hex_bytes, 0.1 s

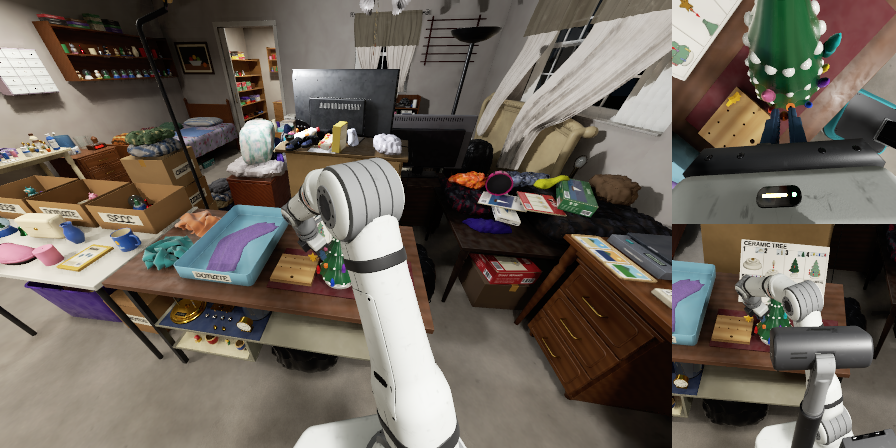R -52 547 596, 27 94 20, 61 -1 -79, 12. Camera 715, 0 57 82, 100 0 0

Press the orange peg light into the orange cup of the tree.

80B81F82F8047F67DBFFF
